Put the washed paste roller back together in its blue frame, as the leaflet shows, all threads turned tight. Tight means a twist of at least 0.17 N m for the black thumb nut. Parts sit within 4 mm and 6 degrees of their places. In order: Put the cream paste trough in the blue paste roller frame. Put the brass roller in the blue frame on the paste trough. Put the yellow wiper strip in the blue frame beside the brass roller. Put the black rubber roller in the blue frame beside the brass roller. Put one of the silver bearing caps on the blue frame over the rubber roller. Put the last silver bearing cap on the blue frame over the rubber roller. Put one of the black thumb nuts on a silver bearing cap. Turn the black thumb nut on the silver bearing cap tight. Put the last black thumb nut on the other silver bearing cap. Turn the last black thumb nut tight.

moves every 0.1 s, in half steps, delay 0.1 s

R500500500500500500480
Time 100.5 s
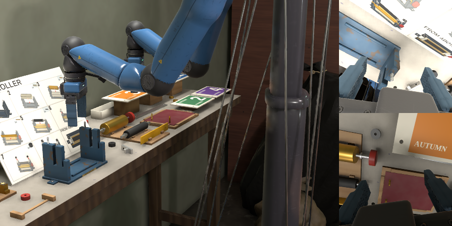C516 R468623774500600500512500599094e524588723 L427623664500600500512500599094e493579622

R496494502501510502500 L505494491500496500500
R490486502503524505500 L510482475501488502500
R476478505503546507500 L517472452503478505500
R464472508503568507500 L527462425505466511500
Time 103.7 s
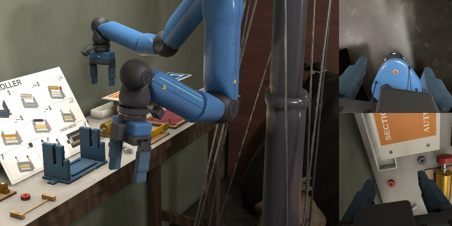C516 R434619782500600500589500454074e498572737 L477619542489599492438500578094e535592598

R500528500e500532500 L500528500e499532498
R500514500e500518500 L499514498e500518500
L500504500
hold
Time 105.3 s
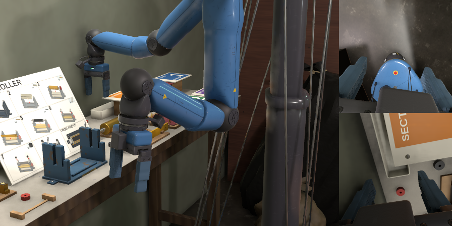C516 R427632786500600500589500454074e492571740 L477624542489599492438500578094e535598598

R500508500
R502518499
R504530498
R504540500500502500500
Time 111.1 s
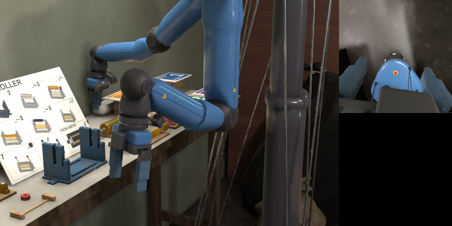C516 R424646792491599505546500589002e492569743 L477624542489599492438500578094e535598598

R473488448 L499500498
R469494439
R469498435
R469500430
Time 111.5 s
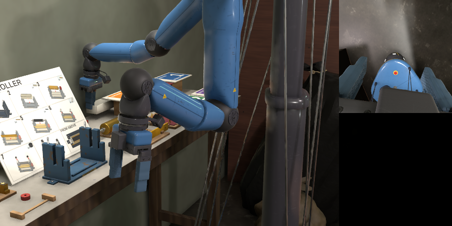C516 R418644781491599505546500589002e491571737 L477624541489599492438500578094e535598598

R473500429
R478498429
R490498432
R509500434
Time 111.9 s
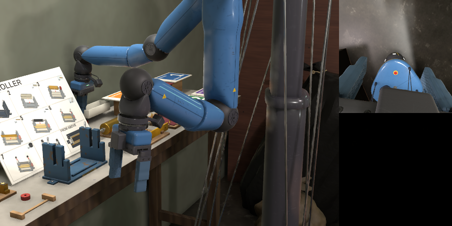C516 R412644765491599505546500589002e490574730 L476624541489599492438500578094e535598598

R523500436
R531500439
R530500451
R521500466
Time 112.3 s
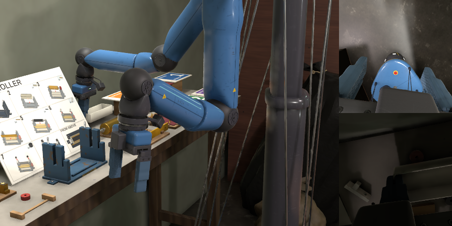C516 R418644751491599505546500589002e497582721 L477624541489599492438500578094e535598598

R510500480
hold
hold
R501500502
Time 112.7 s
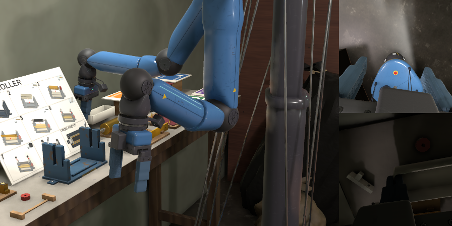C516 R420645747491599505546500589002e501585718 L477624541489599492438500578094e535598598

hold
hold
R500504500
R500512500
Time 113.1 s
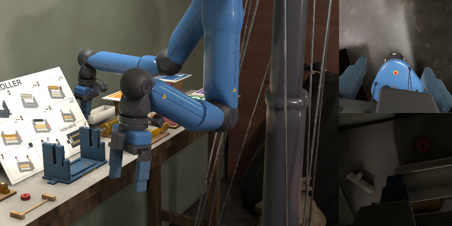C516 R420645748491599505546500589002e501585718 L477624541489599492438500578094e535598598

R500518500
R500520500
R500516500
R500508500
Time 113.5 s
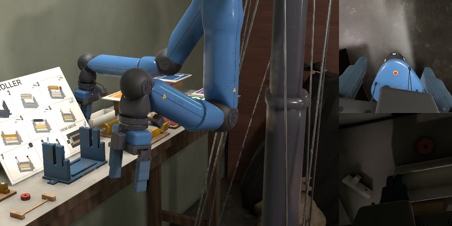C516 R420649747491600505546500589002e500585719 L476624542489599492438500578094e535598598

R500502500
hold
hold
R502500499500500500514
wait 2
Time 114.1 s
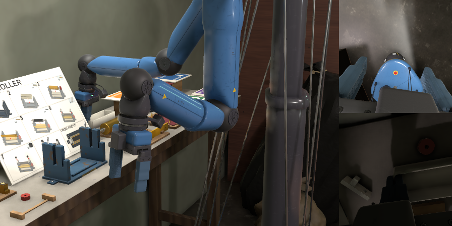C516 R420650747491599505546500589002e500585718 L476624541489599492438500578094e535598598

hold
hold
hold
R500494500
R500482500
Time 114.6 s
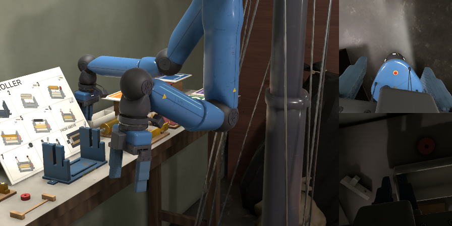C516 R420650747491599505546500589016e501585718 L477624541489599492438500578094e535598598

R504468503498510501540
R505456506497526499540
R508452512496546500540
R511452519493566499540
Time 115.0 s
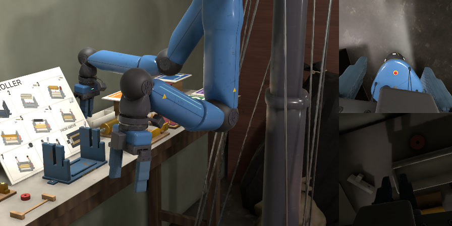C516 R420642748492600505558501581016e501585719 L477624541489599492438500578094e535598598

R517460527492578497540
R520466533492584497540
R523478535493584499536
R525494539495584498500
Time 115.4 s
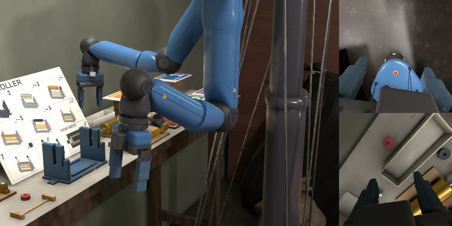C516 R424634755495600503594504534068e500584721 L476624541489599492438500578094e535598598

R524512537496584495500
R520524533496584495500
R514528524496572497500
R509524515497550499500
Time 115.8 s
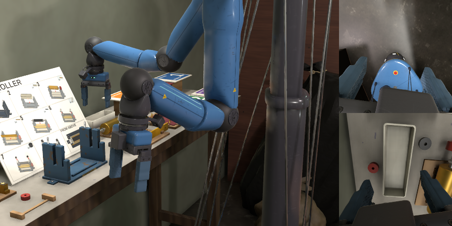C516 R429637762499600501596501471082e501583725 L477624541489599492438500578094e535598598

R504516509499530498500
hold
hold
hold
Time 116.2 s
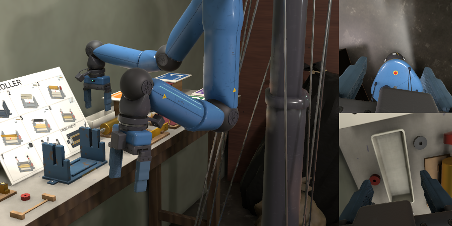C516 R430640764500600500589500453082e500583727 L477624541489599492438500578094e535598598

R501506497
R499514498
R500524500
R500532500
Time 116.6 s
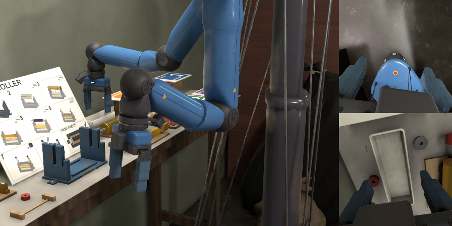C516 R430642764500600500589500454082e501583727 L477624541489599492438500578094e535598598

R502534499
R502530499
R500522500501500502500
R500514500
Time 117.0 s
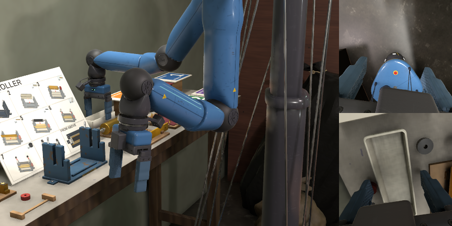C516 R430649764500600500589500454082e500583727 L477624541489599492438500578094e535598598

R502506499
hold
R500500500
hold
R500500500500500500460
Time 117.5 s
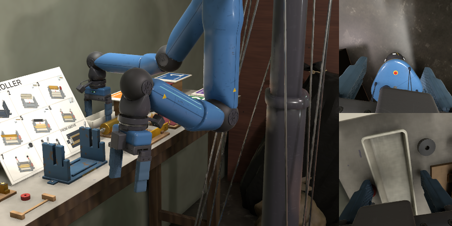C516 R430651764500600500589500454082e501583726 L477624541489599492438500578094e535598598

R500498500500500500460
R500498500500500500460
R500500500500500500460
R500500500500500500460
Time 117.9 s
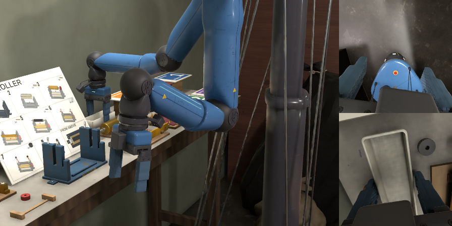C516 R430651764500600500589500454057e501583726 L477624541489599492438500578094e535598598

R500500500500500500490
R500498500500500500490
R500492500500500500490
R500484500
R500472500
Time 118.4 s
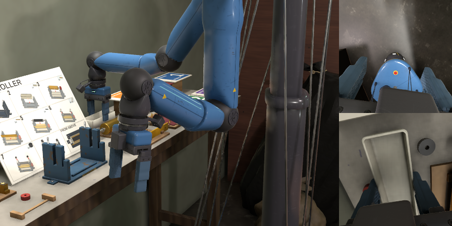C516 R430650764500600500589500454055e501583726 L476624542489599492438500578094e535598598

R500460500
R502454499
R502452499
R500444500
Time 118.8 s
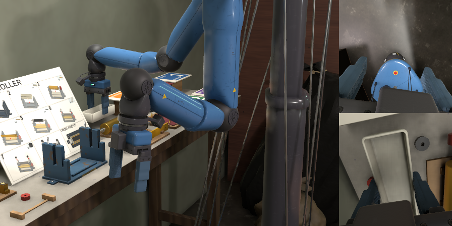C516 R430642764500600500589501454055e501583726 L477624541489599492438500578094e535598598

R499432498
R505428482
R512432459501500502500
R518440430502500508500
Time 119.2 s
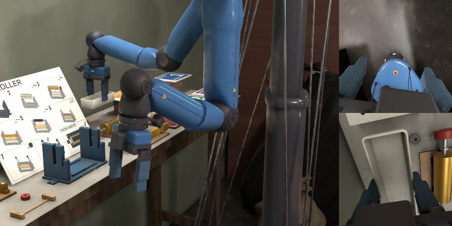C516 R430628762499600500589501454055e501583726 L476624542489599492438500578094e535598598

R520450407504500514500
R521460395507500519500
R521466390506500522500
R520472389500500520500
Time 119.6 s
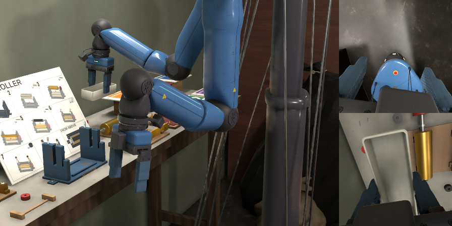C516 R434617744489599504588512454055e510590716 L476624541489599492438500578094e535598598

R520478387497500517500
R518484383494498512500
R517488381494498510500
R517492381492500506500
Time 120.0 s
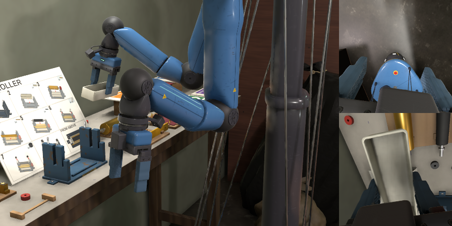C516 R439611719476597504586523454055e521595706 L477624541489599492438500578094e535598598

R519496381491500504500
R516498380490498502500
R516502380490498498500
R514506380491498495500
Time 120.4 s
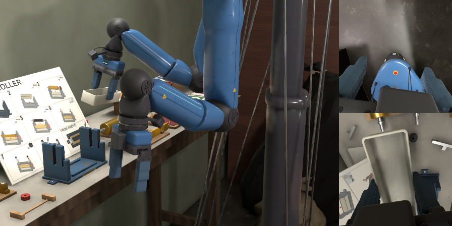C516 R443610693473596498585523453055e526596701 L477624541489599492438500578094e535598598

R512510379491498495500
R512516379494500492500
R513520381495500489500
R509524383498498486500
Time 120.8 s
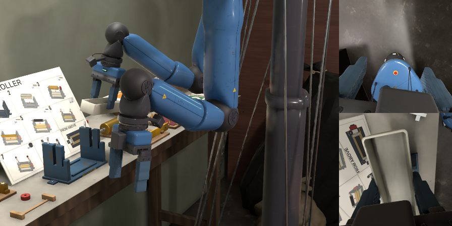C516 R446612667477597493586517453055e524595695 L477624542489599492438500578094e535598598

R505530385502498481500
R503538390506500480500
R501542400509500478500
R501536422509500482500
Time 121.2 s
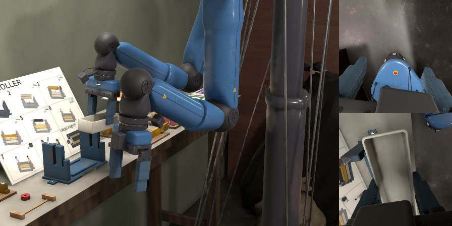C516 R448619642490599495588506453055e516591684 L477624541489599492438500578094e535598598

R498526450505500491500
R500514476503500496500
hold
hold
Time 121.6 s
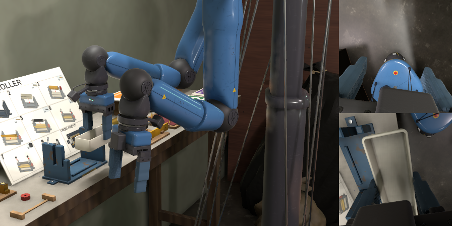C516 R448625630500600501589501454055e510587676 L476624541489599492438500578094e535598598

hold
hold
R500490500e500490500 L500490500e501490502
R500474500e500474500 L500474500e501474502
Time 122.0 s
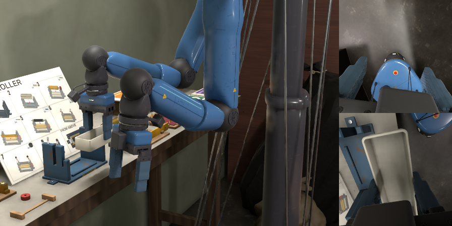C516 R448625630499600501589501454055e510587676 L477624542489599492438500578094e535598598

R500458500e498462501 L502458499e500462500
R500450500e497458499 L502450499e499460498
R502450499e497458499 L501450502e499460498
R502458499e500460500 L500458500e500460500
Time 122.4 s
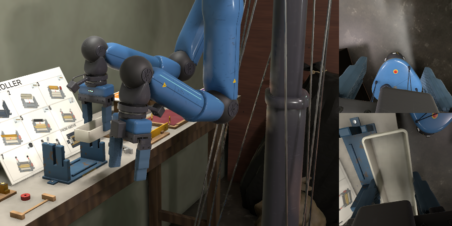C516 R448616630499600501589501454055e510579676 L477616541489599492438500578094e534591597

R500470500e502462504 L500472500e504460505
Re502476504 L500488500e504474505
hold
hold
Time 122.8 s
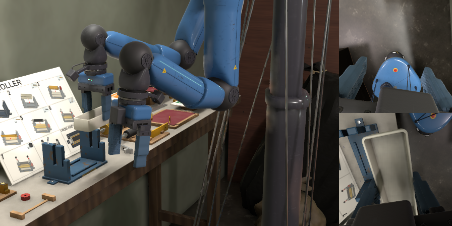C516 R448610630499600501589501454055e510571676 L477609541489599492438500578094e535583598

R500496500
hold
R498500501
R483506510
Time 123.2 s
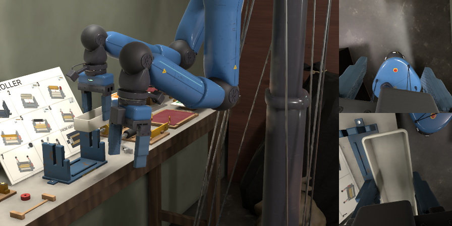C516 R448610630500600501589501454055e510572676 L477610541489599492438500578094e535583598

R464516522
R437528534497500499500
R417536544
R428532539
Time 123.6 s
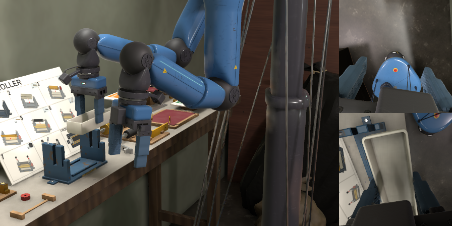C516 R440614634500600500589500454055e506570677 L477609541489599492438500578094e535583598

R451522528
R477508513
R495500503
hold
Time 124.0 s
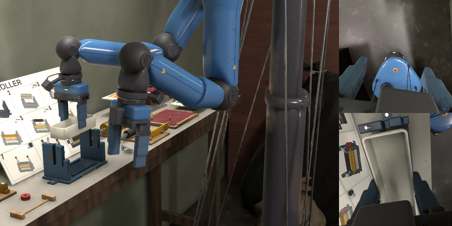C516 R428619640500600500589500454055e499566678 L476610542489599492438500578094e535583598

hold
R500504500
R500512500
R500518500502500499500
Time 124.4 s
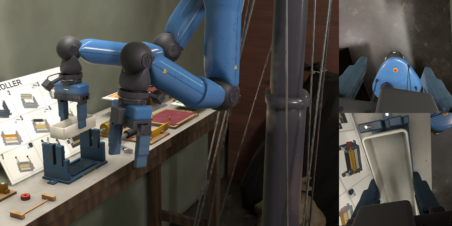C516 R428620640500600500589500454055e499566678 L477609541489599492438500578094e535583598

R500524500
R500534500
R502544499
R502552499
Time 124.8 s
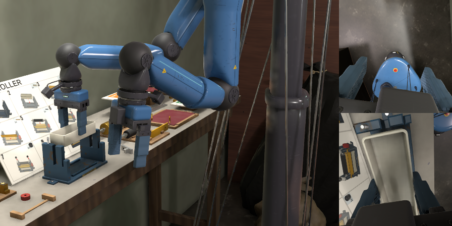C516 R428626640500600501589500454055e498566678 L477609541489599492438500578094e535583598

R500558500
R500562500
R501560502
R500546500
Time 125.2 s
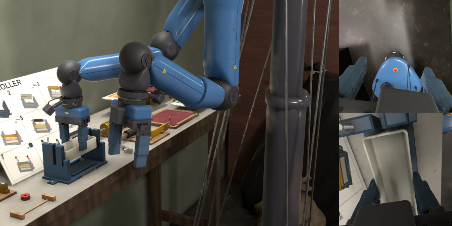C516 R428639640501600501589500454055e497565677 L477609541489599492438500578094e535583598

R500532500
R500522500
R500516500
R500510500
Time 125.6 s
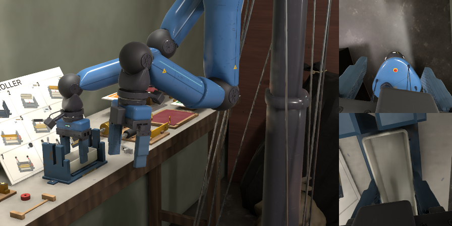C516 R428647640500600501589500454055e495563676 L477609541489599492438500578094e535583598

R500506500
hold
hold
hold
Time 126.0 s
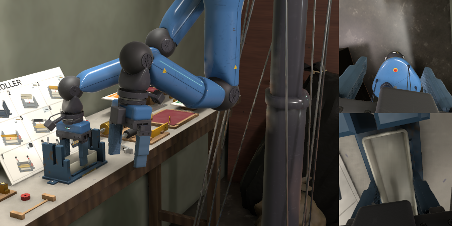C516 R428649640500600500589500454055e494562675 L477609541489599492438500578094e535583598

R501504502500500500517
hold
hold
hold
R500498500
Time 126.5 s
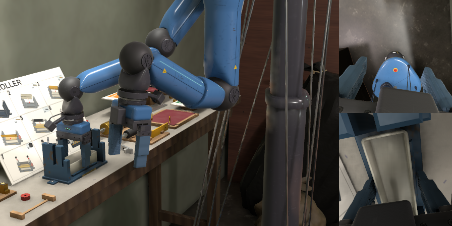C516 R428649640500600500589500454072e494562675 L477610541489599492438500578094e535583598

hold
R502492499
R502478499
R501458502
